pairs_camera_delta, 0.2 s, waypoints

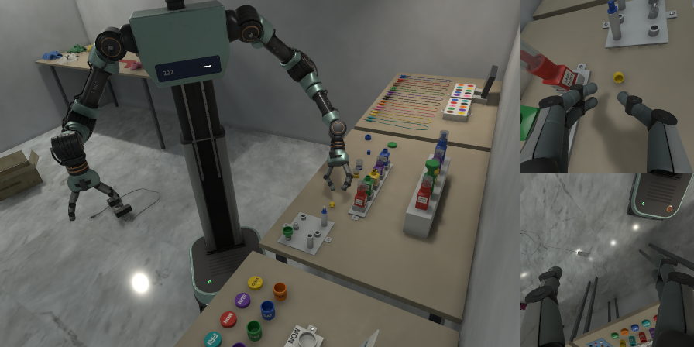R -534 115 1148, 9 83 55, 90 -31 31, 126, tips 0 -75 146, 12 74 147, -12 74 147. L 309 52 1394, -3 98 -22, -84 9 54, 28, tips 0 24 145, 12 -22 147, -12 -21 147. Base. Camera 897, -9 -83 -55

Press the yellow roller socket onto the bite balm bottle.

R: position x=+0 y=+0 z=+0 index index_x=+0 index_y=+0 index_z=+0 middle middle_x=+0 middle_y=+0 middle_z=+0 | L: position x=-17 y=+18 z=-1 rotation rx=-8.4 ry=-3.1 rz=+2.9 grip=-1 thumb thumb_x=+0 thumb_y=+0 thumb_z=+0 index index_x=+0 index_y=+0 index_z=+0 middle middle_x=+0 middle_y=+0 middle_z=+0 | base forward=+0 left=+0 turn_left=+0.0
